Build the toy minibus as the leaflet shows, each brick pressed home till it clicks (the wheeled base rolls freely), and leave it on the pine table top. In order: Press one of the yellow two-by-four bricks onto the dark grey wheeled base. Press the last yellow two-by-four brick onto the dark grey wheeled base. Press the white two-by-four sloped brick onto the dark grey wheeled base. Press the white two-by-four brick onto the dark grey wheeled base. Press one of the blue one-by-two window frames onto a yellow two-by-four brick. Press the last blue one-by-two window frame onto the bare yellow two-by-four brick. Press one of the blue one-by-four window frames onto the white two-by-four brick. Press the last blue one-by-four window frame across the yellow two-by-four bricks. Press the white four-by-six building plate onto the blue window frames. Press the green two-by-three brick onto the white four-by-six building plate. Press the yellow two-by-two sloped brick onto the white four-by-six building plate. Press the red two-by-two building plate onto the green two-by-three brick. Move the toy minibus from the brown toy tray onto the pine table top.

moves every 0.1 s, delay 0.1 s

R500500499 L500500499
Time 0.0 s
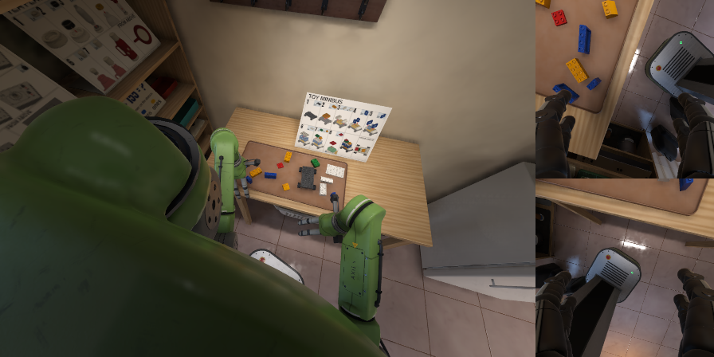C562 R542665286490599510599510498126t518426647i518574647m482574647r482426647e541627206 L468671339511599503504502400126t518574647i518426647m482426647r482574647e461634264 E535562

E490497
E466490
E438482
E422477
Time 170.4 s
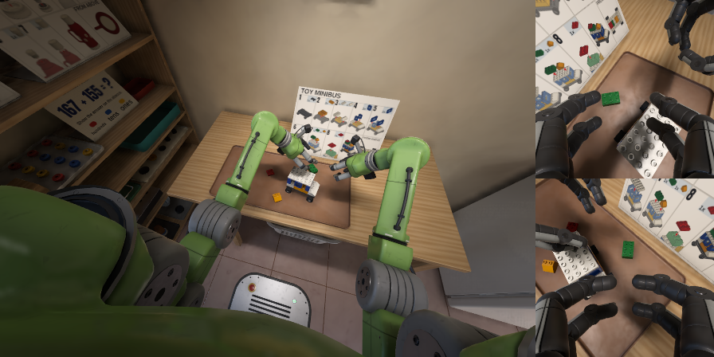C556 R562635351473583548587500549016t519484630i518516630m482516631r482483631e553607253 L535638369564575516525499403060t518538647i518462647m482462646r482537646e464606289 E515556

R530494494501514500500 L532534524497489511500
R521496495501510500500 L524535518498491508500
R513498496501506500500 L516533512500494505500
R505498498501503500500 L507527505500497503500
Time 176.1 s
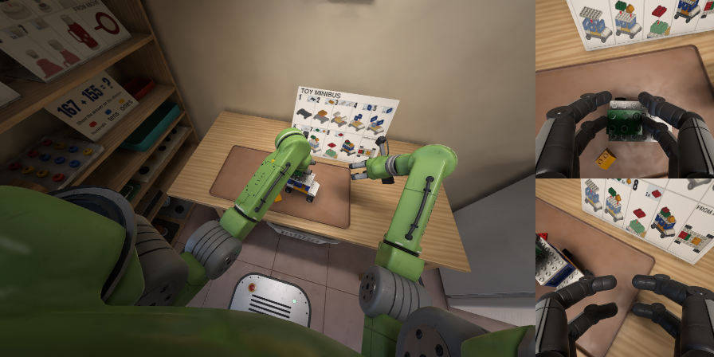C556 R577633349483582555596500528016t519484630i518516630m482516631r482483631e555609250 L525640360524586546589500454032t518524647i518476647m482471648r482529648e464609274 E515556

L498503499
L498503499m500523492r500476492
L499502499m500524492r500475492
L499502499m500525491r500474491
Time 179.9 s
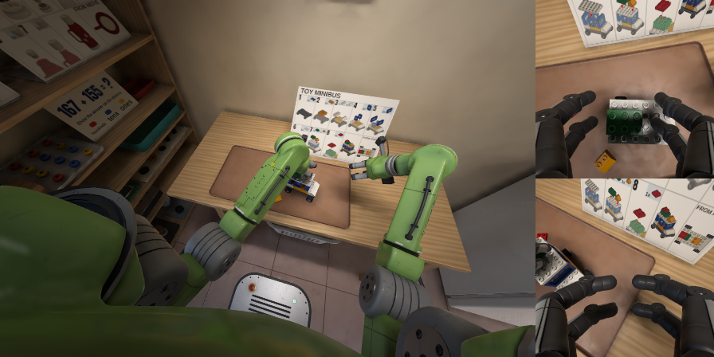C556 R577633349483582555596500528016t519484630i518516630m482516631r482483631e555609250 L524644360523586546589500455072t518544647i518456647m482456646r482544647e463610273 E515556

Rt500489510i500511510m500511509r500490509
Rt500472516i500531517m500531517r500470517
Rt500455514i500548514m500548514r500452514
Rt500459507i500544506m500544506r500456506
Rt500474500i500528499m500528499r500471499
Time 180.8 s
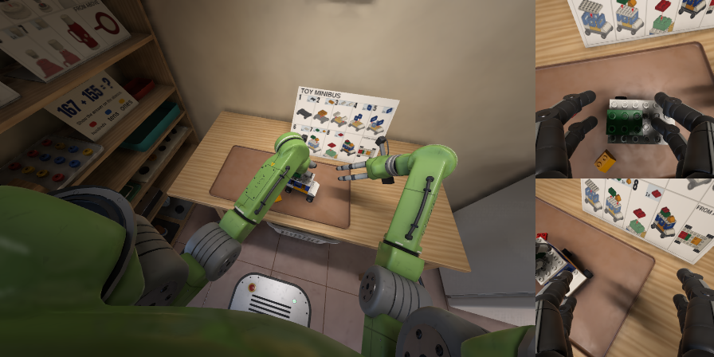C556 R577633349483582555596500528126t519427647i518573647m482573647r482426647e555609250 L524644360523586546589500455072t518544647i518456647m482456646r482544647e463610273 E515556

R483499499t500513500i500491500m500491500r500510500 L497487500
R471499501t500511499i500489499m500489499r500511499 L487480504501503499500
R462499505501499500500t500507499i500490499m500490499r500510499 L476477507501505499500
R457500510t500505499i500490499m500490499r500511499 L465480511501508499500
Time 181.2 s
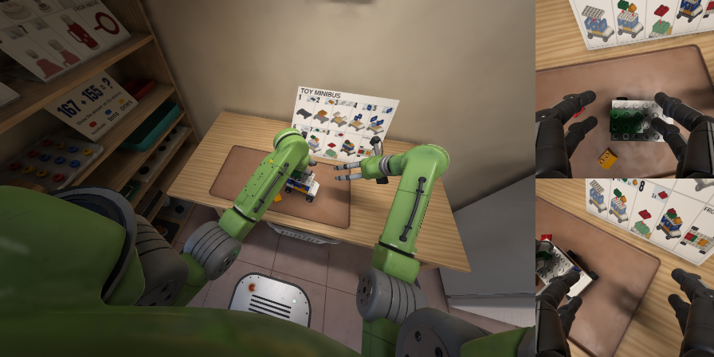C556 R571633349483582555596500528110t519438647i518564647m482564647r482436647e552610249 L522639361524586546588500453072t518544647i518456647m482456646r482544647e462609273 E515556

R454500511502498500500t500505500i500488500m500488500r500512500 L458486514501509499500
R452499504t500505500i500488500m500488500r500513500 L455493516502510499500
R450499493501499501500t500506500i500487500m500487500r500513500 L455497516502510499500
R449499482501499501500t500507500i500488500m500488500r500513500 L454499515502510499500
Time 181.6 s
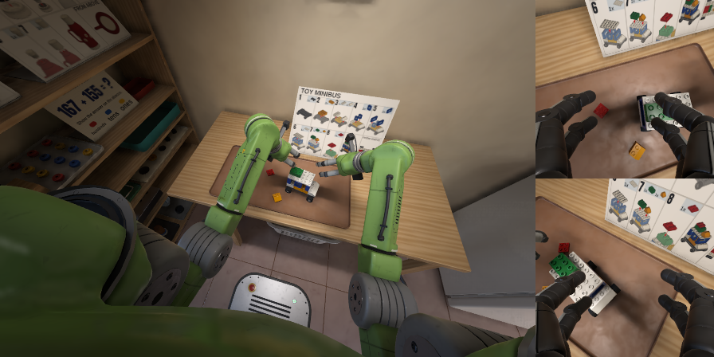C556 R553633353483581556595499530090t519445647i518551646m482550647r482450646e549611247 L507633366531584544582500443072t518544647i518456647m482456646r482544647e458610274 E515556

R449499477502498501500t500508500i500488500m500488500r500512500 L455499513502510499500
R450499482t500509500i500488500m500488500r500512500 L459499512502509499500
R452501490501498501500t500509500i500495500m500495500r500505500 L465499511501508499500
R453504496501498501500t500509500i500495500m500495500r500505500 L475500509501505500500
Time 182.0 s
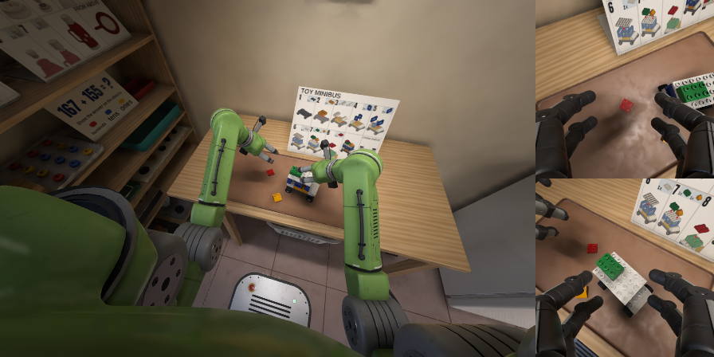C556 R532633346481579558595499531065t519455646i518536646m482536647r482465646e545613239 L489633372539582541573500431072t518544647i518456647m482456646r482544647e453610276 E515556

R454508496501498501500t500511500i500497500m500497500 L484501505501503500500
R456515496t500503500i500493499m500493499r500507499 L493500501
R460524495501499501500t500512498i500478495m500478495r500521495e493534507 Le500525514
R469529496t500504500i500500501m500500501r500499500e494541507 Le501525514
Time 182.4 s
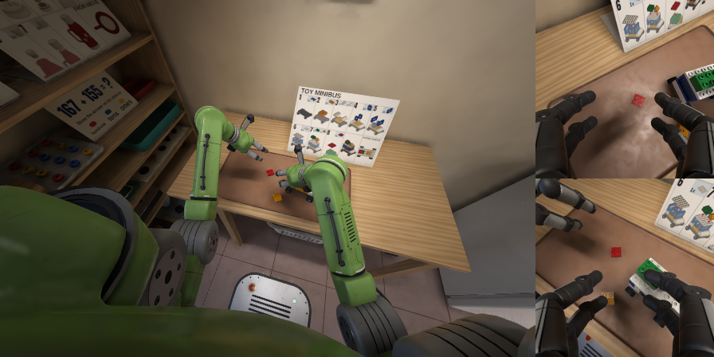C556 R513636344480579558594500533049t519466647i518531646m482531646r482470646e543615238 L482633375542582539569500427072t518544647i518456647m482456646r482544647e451610278 E515556

R480530498501499501500t500509499i500493499m500493499r500506499 Le500525514
R490526498t500498501i500511502m500511502r500489502 Le500525514
R497519498 Le500525514
R500509498 Le500525514
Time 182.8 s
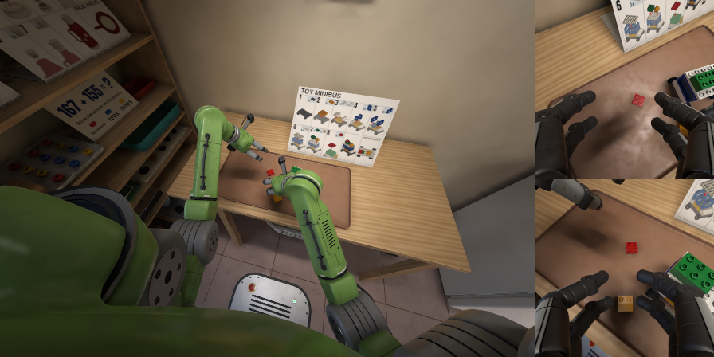C556 R503648344479578559594500534033t519473646i518523646m482523646r482477645e541626239 L482633375542582540569500427072t518544647i518456647m482456646r482544647e451610278 E515556

Rr500497501 Le500525514
Ri500501500m500501500 Le500525514
Le500525514
Le500525514
Le500525514
L501500499
Le501525514
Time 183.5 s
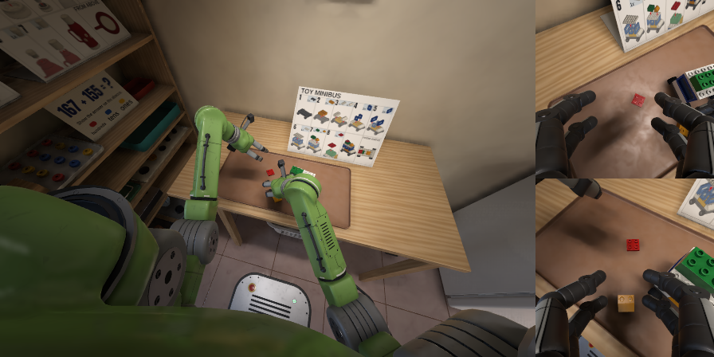C556 R503651344479578559594500534044t519470647i518530647m482530647r482469647e542627238 L482633375542582540569500428072t518544647i518456647m482456646r482544647e451610278 E515556

Le501525514
Le500525514
Le500525514
Le500525514
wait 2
R500504499
R501511499
R501519499
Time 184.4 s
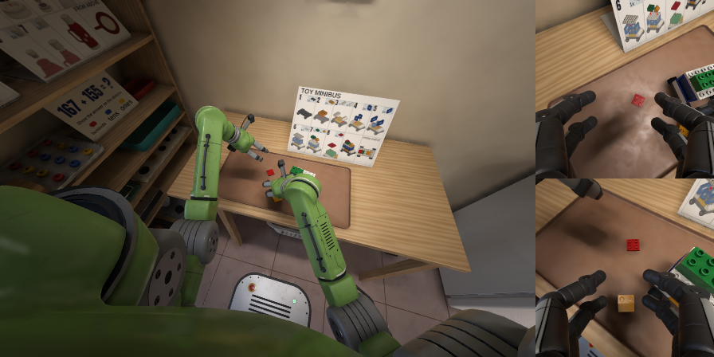C556 R503651344479578559594500534044t519470647i518530647m482530647r482469647e542627238 L482633375542582540569500428072t518544647i518456647m482456646r482544647e451610278 E515556

R501524499
R500527499
R500526499t500503500i500497500m500497500r500503500
R500520499t500505500i500492500m500495500r500505500
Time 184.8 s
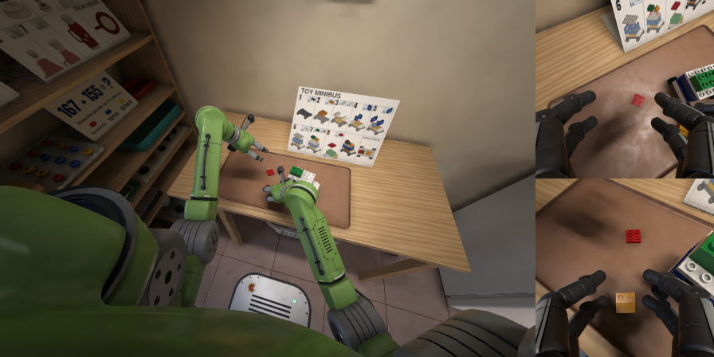C556 R503661344479578559594500534044t519470647i518530647m482530647r482469647e542630237 L482633375542582540569500428072t518544647i518456647m482456646r482544647e451610278 E515556

R501514499t500505500i500495500m500495500r500505500
R500507499t500505500i500495500m500495500r500505500
Rt500505500i500495500m500495500r500505500
Rt500501500i500499500m500498500r500502500
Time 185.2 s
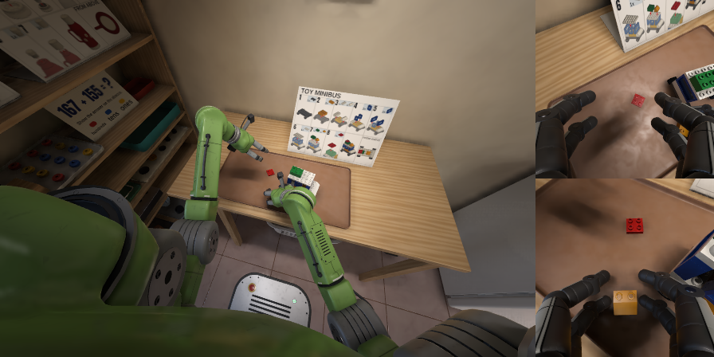C556 R503667344479578559594500534033t519476647i518524646m482525647r482475647e543631235 L482633375542582540569500428072t518544647i518456647m482456646r482544647e451610278 E515556

Rt500507498i500489497m500489497r500511497
Rt500514495i500479492m500479492r500522492
Rt500518493i500474489m500473489r500527489
Rt500495502i500508503m500499501r500501501
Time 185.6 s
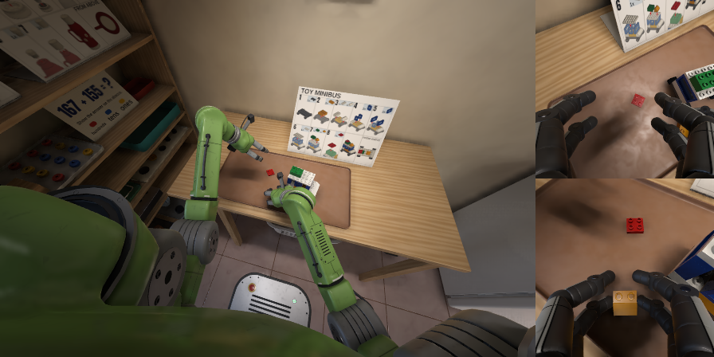C556 R503667344479578559594500534012t519485644i518513644m482521646r482479646e543631235 L482633375542582540569500428072t518544647i518456647m482456646r482544647e451610278 E515556

hold
hold
R501494499
R501488499m500497499r500503499
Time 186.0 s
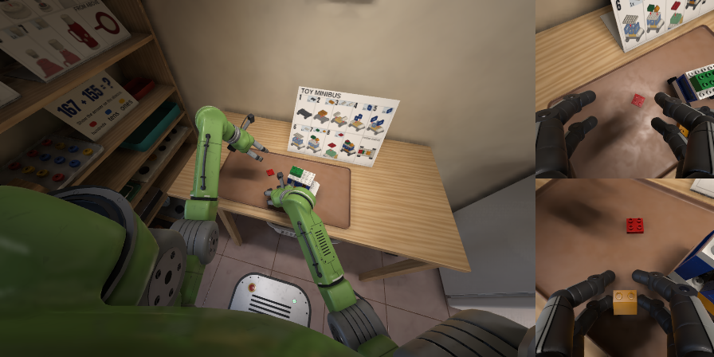C556 R503667344479578559594500534022t519481646i518519646m482523647r482477648e543631235 L482633375542582540569500428072t518544647i518456647m482456646r482544647e451610278 E515556

R501478500500499500500m500496499
R503471500500498500500t500502500i500498500m500497499
R510463502500493500500t500504499i500493498m500491497r500509497
R517460504500488500500t500510497i500485495m500483494r500518494
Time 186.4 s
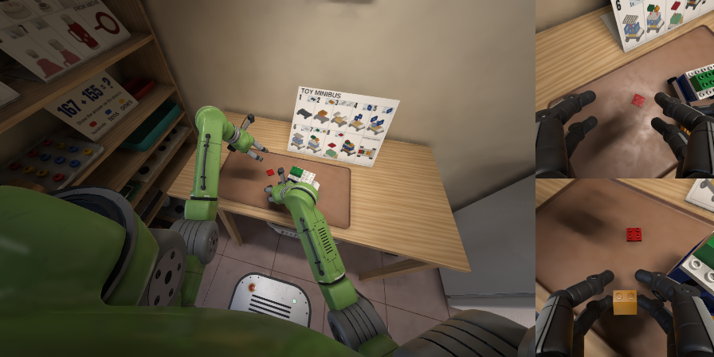C556 R504659344478578559594500535024t519480646i518520647m482522647r482478647e543629237 L482633375542582540569500428072t518544647i518456647m482456646r482544647e451610278 E515556

R522458506500484500500t500514494i500479491m500475490r500526489
R524459507500483500500t500510496i500486494m500478491r500523491
R525462508500482500500t500492503i500512505m500497500r500503500
R525468508500482500500m500496500
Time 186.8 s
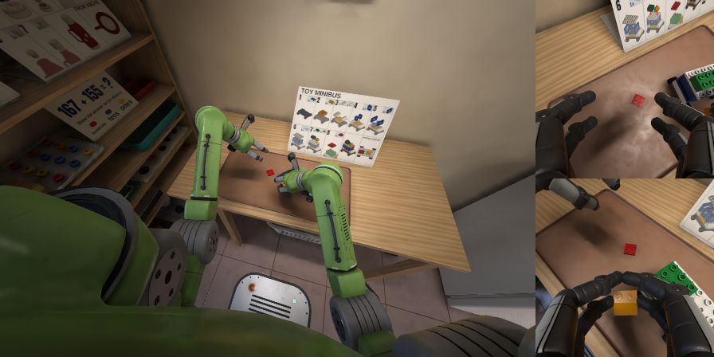C556 R511643346466578553585500553000t519492642i518504641m482521646r482479647e543624242 L482633375542582540569500428072t518544647i518456647m482456646r482544647e451610278 E515556

R525476507500482500500r500504500
R525485507500483500500m500494499r500505499
R525493507499483500500m500493499r500506499
R525497506500483500500r500507498
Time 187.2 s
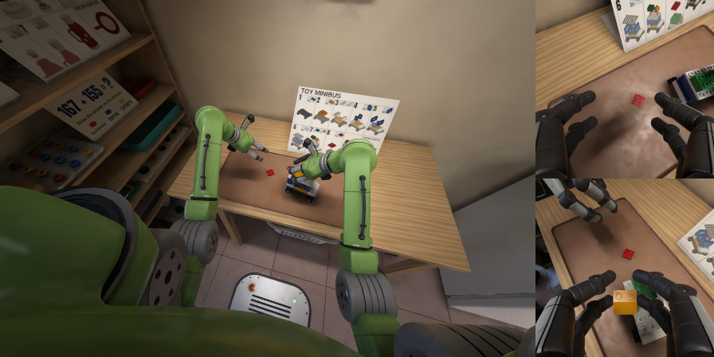C556 R521633349454577543568500573020t519482646i518518647m482522648r482478648e546618253 L482633375542582540569500428072t518544647i518456647m482456646r482544647e451610278 E515556

R523502505500484500500m500492498r500508498
R519506505500486500500
R514508503500490499500m500491497r500509497
R508508501500494499500r500510497
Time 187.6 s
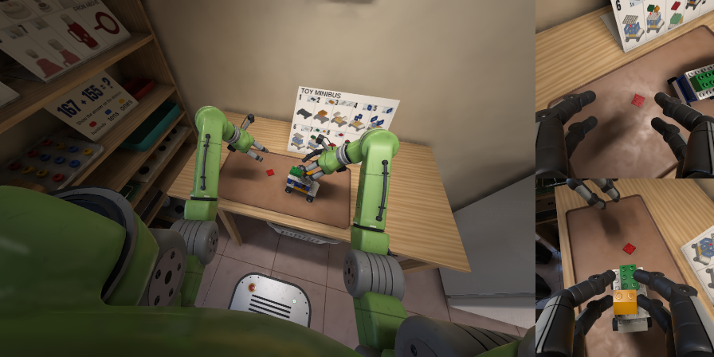C556 R530633352445577531550500587020t519482646i518518647m482522648r482478648e551613261 L482633375542582540569500428072t518544647i518456647m482456646r482544647e451610278 E515556

R504505500m500490497
Rr500511497
Rm500489496r500511496
Rr500512496
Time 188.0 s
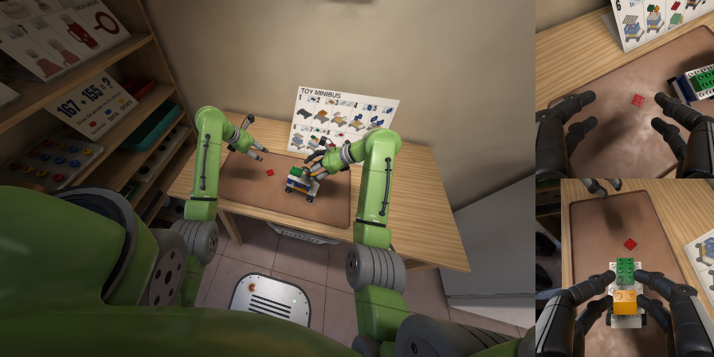C556 R532636352444578528545500589020t519482646i518518647m482521648r482478648e552613263 L482633375542582540569500428072t518544647i518456647m482456646r482544647e451610278 E515556

R500500499m500488496
R501503499r500513496
R502507499m500487496
R501509499r500514496
R500510499m500486495r500514495
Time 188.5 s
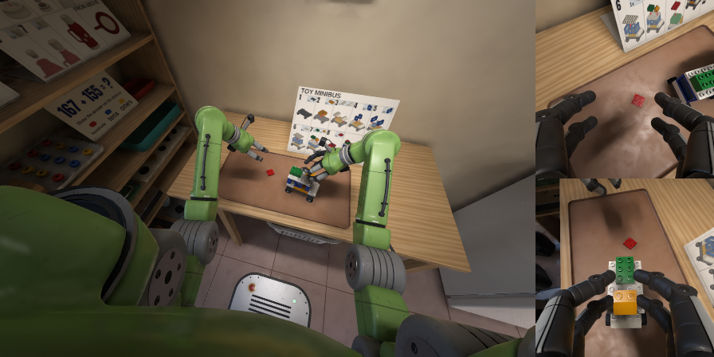C556 R533637352444578528545500589020t519482646i518518647m482521647r482479647e552614263 L482633375542582540569500428072t518544647i518456647m482456646r482544647e451610278 E515556

R500508499r500515495
R500505499m500485495
R500502499r500516495
R500501498m500484495r500516494
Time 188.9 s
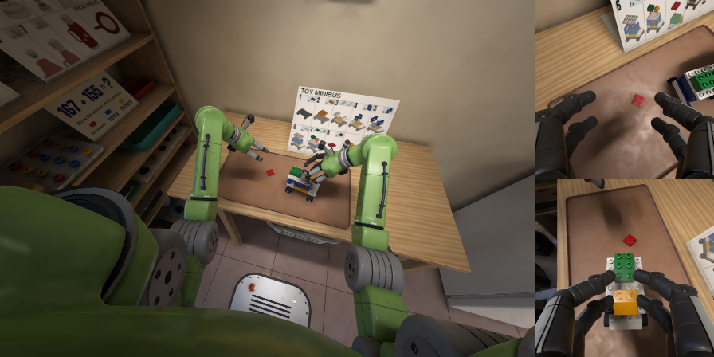C556 R533641352444578528545500589020t519482646i518518647m482521647r482479647e552615263 L482633375542582540569500428072t518544647i518456647m482456646r482544647e451610278 E515556

Rr500517494
Rm500483494
Rr500518494
hold
R500501499m500482494
R500502499r500519493
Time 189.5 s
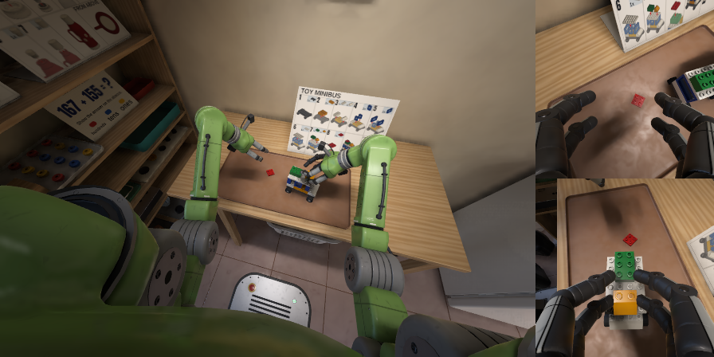C556 R533641352444578528545500589020t519482646i518518647m482521647r482479647e552616262 L482633375542582540569500428072t518544647i518456647m482456646r482544647e451610278 E515556

R499503499m500481493
R499503499r500520493
R500504499m500480493
R500505499
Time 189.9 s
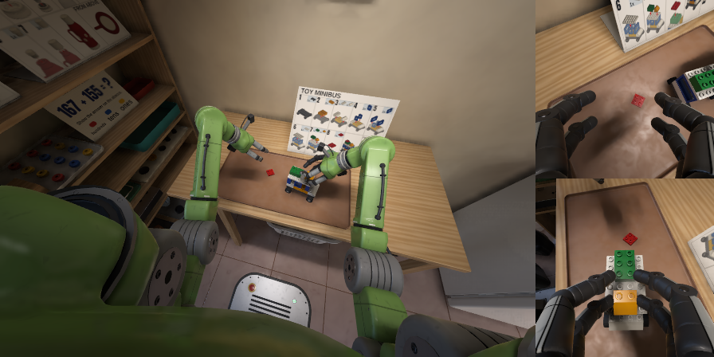C556 R533643352444578528545500589020t519482646i518518647m482521647r482479647e552616262 L482633375542582540569500428072t518544647i518456647m482456646r482544647e451610278 E515556

R500507498m500479492r500521492
R499508498
R499508498r500522492
R499508499m500478492
